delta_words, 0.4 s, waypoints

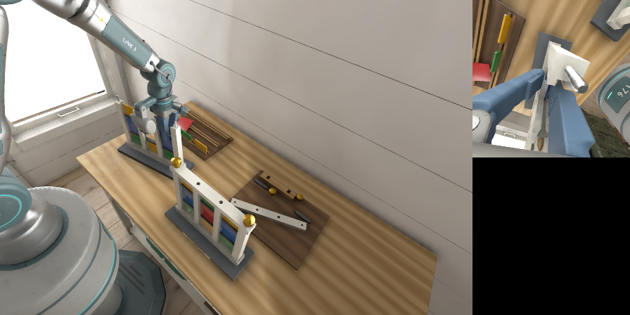R -194 582 619, -1 100 -2, -46 -3 -89, 14. Base. Camera 1500, 8 73 68, 99 -11 0

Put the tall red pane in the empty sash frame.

R right 1 up 95 away 7 ccw 1
